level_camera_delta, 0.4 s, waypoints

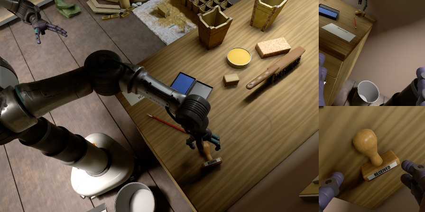R 75 555 145, 23 95 -20, 97 -24 -5, 56, tips 0 -34 96, 8 33 97, -8 33 97. L -445 473 544, 68 19 -70, -63 -33 -70, 83, tips 0 50 96, 8 -49 97, -8 -49 97. Camera 628, -9 89 45, 99 10 0

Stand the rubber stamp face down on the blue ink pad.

R503510523461465521501t500500500i500500500m500500500 L500500500
